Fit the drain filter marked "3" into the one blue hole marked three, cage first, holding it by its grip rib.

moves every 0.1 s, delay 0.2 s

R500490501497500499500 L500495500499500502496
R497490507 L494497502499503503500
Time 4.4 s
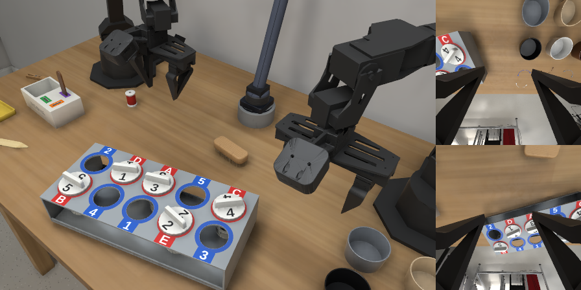C541 R468601411500600501579501438066 L533601341501600500578499438066

R494490517 L484499506499507505493
R490487525 L472501513498512507500
R489480530 L461504520498517509496
R490479526 L452504525497521511500
R493481518 L448505527497523512497
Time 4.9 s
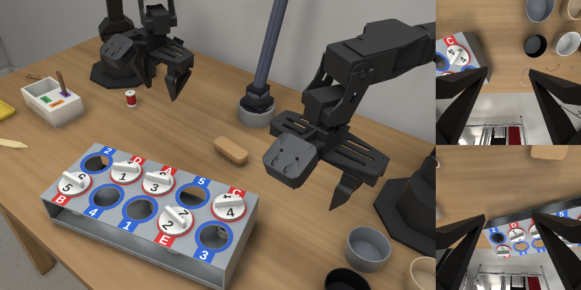C541 R466603416499600503579503438066 L528603344497600499572502431054

L447505527497523512500
L447504527498523512496
L447503527498524513500
L447503528498524513496
L446503529497524513500
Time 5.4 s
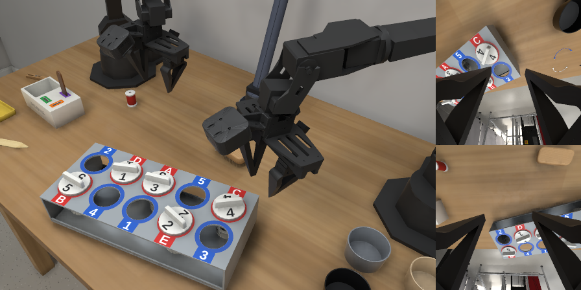C541 R465603420499600503579502438066 L510606354483599500547508412047

L446503530497523513496
L446503530498523513500
L447503530498523513496
L447503530498523513500
L447504529498523513497
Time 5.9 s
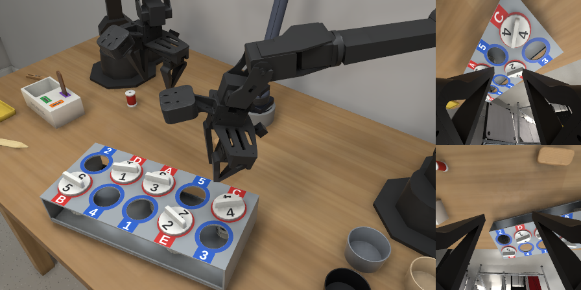C541 R465603420499600503579502438066 L491610365470595504516509402035

L448506528498523513500
L450509528498523513500
L456511525499521512500
L465512520499517511500
L475511514500512508500
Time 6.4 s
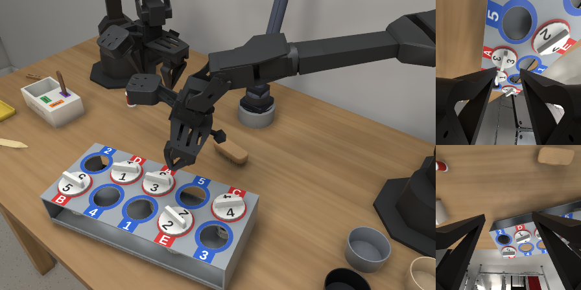C541 R465603420499600503579502438066 L472617376459590514481506402032

L485509509500508505500
L492505505
hold
L496496502500501503500
hold
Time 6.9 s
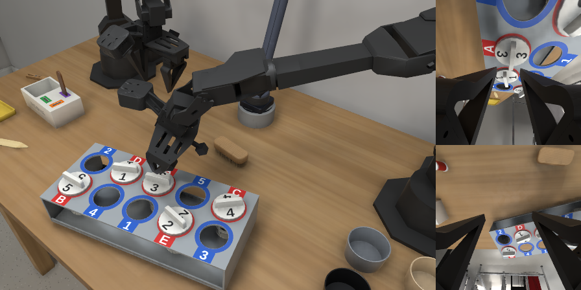C541 R465603420499600503579502438066 L468621378458589517472505404032

L498496502500501502495
L497499500
L495503497500500502493
L493508496500499502500
L493512495
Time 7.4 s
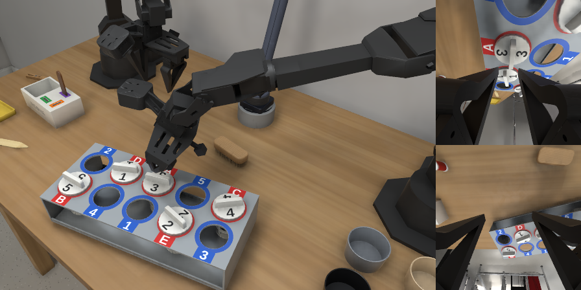C541 R465603420499600503579502438066 L467622378457589517471505404022

L495513496
L497513497
L498509498
L498505499
hold
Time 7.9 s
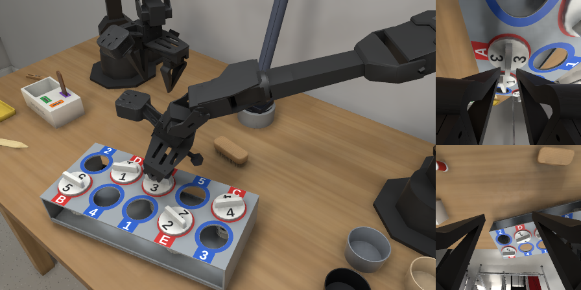C541 R465603420499600503579502438066 L466627377456588517472504404022

L499499499
L499498499
L499498499500500501478
hold
hold
hold
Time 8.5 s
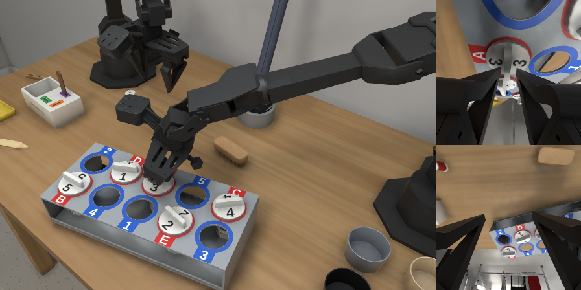C541 R465603420499600503579502438066 L465628377456588517472504404012

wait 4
L499483501500500505500
L499471503500500508500
L501463503500500510500
L502455502499500512500
L503449502499500513500
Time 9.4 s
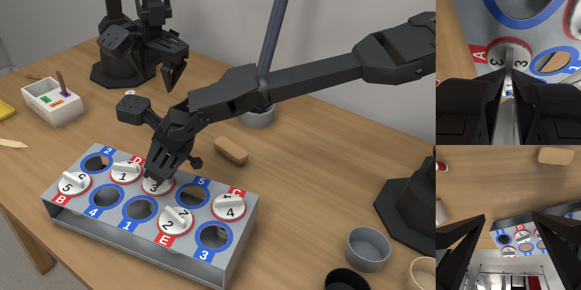C541 R465603420499600503579502438066 L466628377455588517472504404007

L504448501499500514500
L505451500500500513500
L506454500500500513500
L506457500500500511500
L506461499500500510500
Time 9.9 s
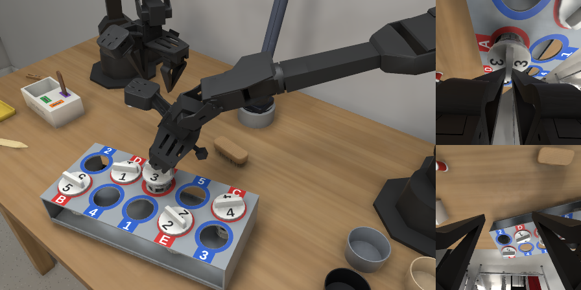C541 R465603420499600503579502438066 L467619377447583516472501404007

L505464499500500509500
L504466499500500509500
L503466499499500509500
L504465499499499510500
L505463499499499510500
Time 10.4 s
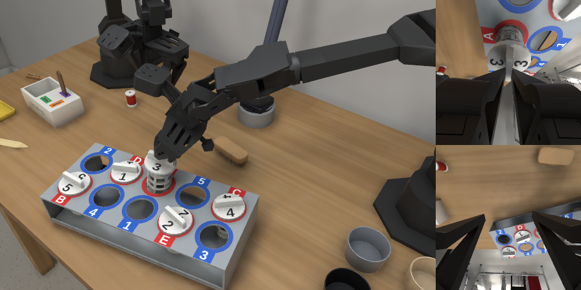C541 R465603420499600503579502438066 L469614378442580517472500404007

L506463500500500510500
hold
L504471501500500507500
hold
hold
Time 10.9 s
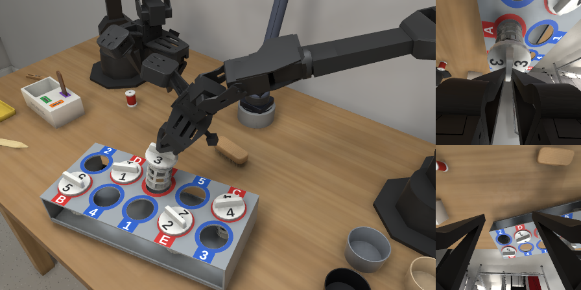C541 R465603420499600503579502438066 L470610378438577516472498404007

L504467495
L509460489499500506500
L520458479499500505500
L531461469498500504500
L542469462498500502500
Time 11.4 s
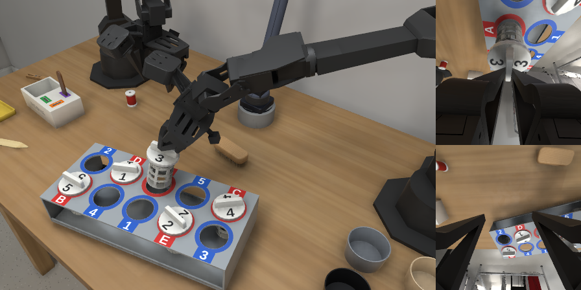C541 R465603420499600503579502438066 L471608376438577516472497404007

L547476457498499501500
L548478454498499502500
L547480454497499502500
L542486457
L536494462498499502500
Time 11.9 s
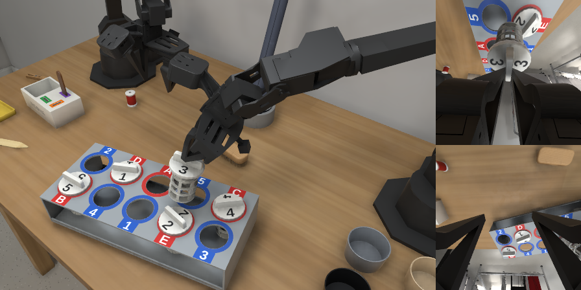C541 R465603420499600502579502438066 L485603361440579514471495404007

L523506473499499501500
L512514483500498500500
L504512492
L500508496500499501500
L499505498
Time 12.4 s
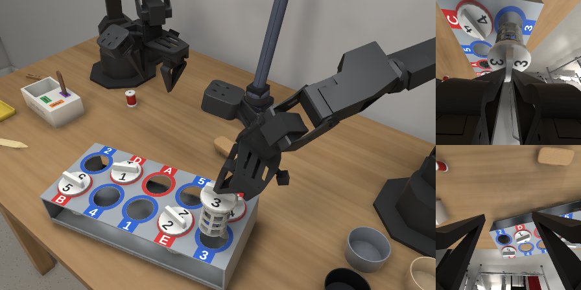C541 R465603420499600502579502438066 L496607349441580512472494404007

hold
L499500499
hold
L499499499
hold
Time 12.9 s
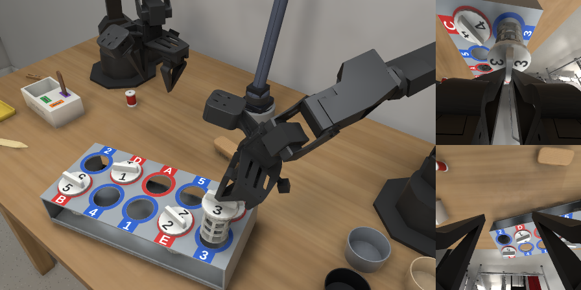C541 R465603420499600502579502438066 L496609349441580512472494404007

L499499499
L499503500
L498507501
L498510501500500500500
L498511501
L498512500
L497512500
